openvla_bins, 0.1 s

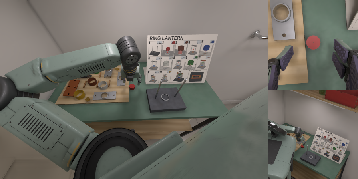R -16 -52 535, 2 31 95, 100 3 -3, 74. Base. Head -27 52. Camera 481, 0 -62 -79

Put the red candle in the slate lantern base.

128 128 129 128 128 128 115 128 128 128 128 128
